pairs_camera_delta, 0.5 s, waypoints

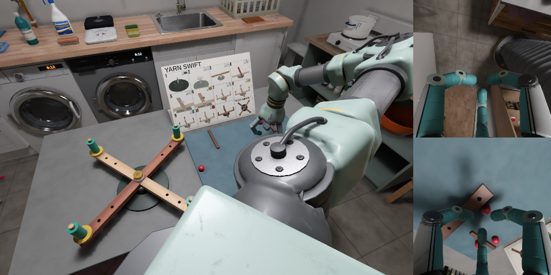R 238 -14 797, 0 68 73, -57 -60 56, 34, tips 0 -25 133, 22 12 133, -22 13 133. L -469 364 125, 0 68 73, 47 -65 60, 22, tips 0 19 133, 17 -10 133, -16 -9 133. Base. Head -61 47. Camera 635, 0 -68 -73

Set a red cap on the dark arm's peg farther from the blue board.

R: position x=-1 y=+2 z=+2 rotation rx=+0.1 ry=+0.4 rz=+0.0 grip=+1 thumb thumb_x=+0 thumb_y=+1 thumb_z=-1 index index_x=+0 index_y=+0 index_z=+0 middle middle_x=+0 middle_y=+0 middle_z=+0 | L: position x=-1 y=+1 z=+0 rotation rx=+0.3 ry=+0.0 rz=+0.2 grip=+1 thumb thumb_x=+0 thumb_y=+1 thumb_z=+0 index index_x=+0 index_y=+0 index_z=+0 middle middle_x=+0 middle_y=-1 middle_z=+0 | base forward=+0 left=+0 turn_left=+0.0
